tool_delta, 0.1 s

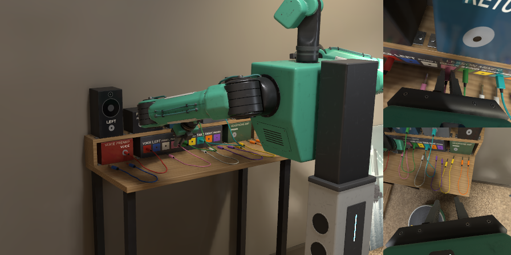R 435 349 2163, -38 88 28, 59 0 81, 37. L -59 582 2223, -35 79 51, 83 0 56, 12. Base. Camera 632, 0 22 97, 100 -1 0

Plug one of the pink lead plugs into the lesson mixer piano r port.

R501501501 L509501507500502500488 B500500500
